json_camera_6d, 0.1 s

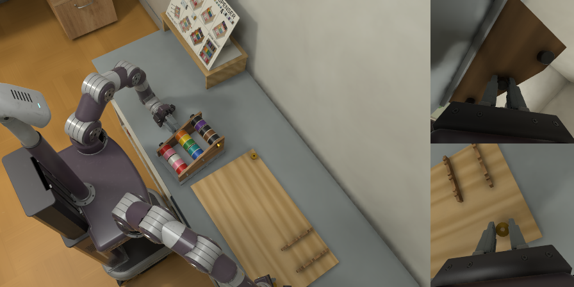R 223 541 1406, 41 17 89, 34 88 -33, 29. L -172 -59 1646, 64 70 -32, 35 -64 -69, 23. Base. Camera 1548, 2 -43 -90
{"right": {"position": [0.223, 0.541, 1.406], "rotation": [0.846, -0.435, -0.307, 0.336, 0.884, -0.326], "gripper": 0.029}, "left": {"position": [-0.172, -0.059, 1.646], "rotation": [0.681, -0.331, 0.654, 0.350, -0.637, -0.687], "gripper": 0.023}, "base": [0.000, 0.000, 0.000]}

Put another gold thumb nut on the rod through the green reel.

{"right": {"position": [0.188, 0.476, 1.421], "rotation": [0.877, -0.385, -0.287, 0.364, 0.923, -0.126], "gripper": 0.000}, "left": {"position": [-0.172, -0.059, 1.646], "rotation": [0.682, -0.330, 0.653, 0.351, -0.635, -0.688], "gripper": 0.000}, "base": [0.000, 0.000, 0.000]}
